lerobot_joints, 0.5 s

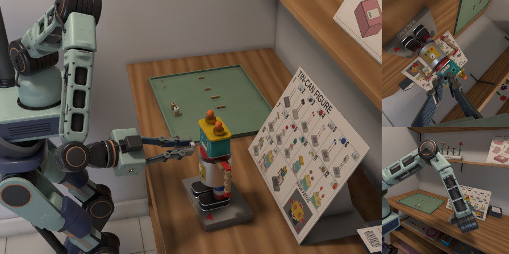R joints 55 49 -31 102 93 100 63, 388 -416 216, 94 26 -23, -12 86 49, 15. Torso joints 344. Base. Camera 222 -1551 1012, 14 83 -54, 98 -18 -4
{"j1.pos": 55.4, "j2.pos": 49.1, "j3.pos": -31.3, "j4.pos": 101.8, "j5.pos": 92.9, "j6.pos": 99.5, "j7.pos": 63.4, "grip.pos": 11, "t1.pos": 344.2, "forward.pos": 0.0, "left.pos": 0.0, "turn_left.pos": 0.0}

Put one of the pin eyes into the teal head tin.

{"j1.pos": 55.0, "j2.pos": 49.0, "j3.pos": -30.7, "j4.pos": 101.6, "j5.pos": 93.9, "j6.pos": 98.8, "j7.pos": 64.2, "grip.pos": 0, "t1.pos": 344.2, "forward.pos": -0.1, "left.pos": 0.1, "turn_left.pos": 0.0}
